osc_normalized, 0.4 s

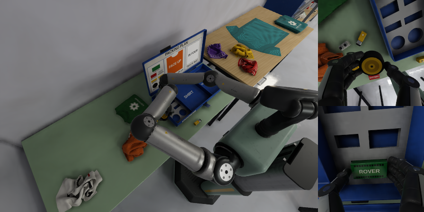R 668 -9 35, -1 -1 -100, -3 100 -1, 87, tips 0 -56 145, 23 48 147, 0 49 147, -23 48 147. L 492 144 158, 1 -1 -100, -47 -88 0, 55, tips 0 38 145, 23 -25 146, 0 -34 146, -23 -26 147. Base. Camera 170 489 1053, 39 -35 -85, -64 -77 3

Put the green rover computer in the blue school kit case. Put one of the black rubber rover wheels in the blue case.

[-0.005, -0.002, 0.013, 0.000, 0.000, 0.000, -0.42, 0.000, 0.031, 0.001, 0.000, 0.000, 0.000, 0.000, -0.006, 0.001, 0.000, -0.008, 0.001, 0.000, 0.000, 0.000, 0.000, 0.000, 0.000, 0.37, 0.000, 0.000, 0.000, 0.000, 0.000, 0.000, 0.000, 0.000, 0.000, 0.000, 0.000, 0.000, 0.000, 0.000, 0.000]
